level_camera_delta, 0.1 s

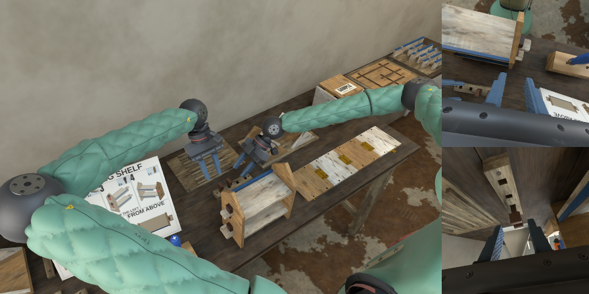R 49 949 789, -60 69 -39, 52 -2 -85, 42. L -48 784 640, 25 90 -36, -85 2 -53, 32. Base. Camera 1045, -2 72 69, 100 3 0

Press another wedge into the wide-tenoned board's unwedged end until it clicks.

R493504497501498505500 B500500500
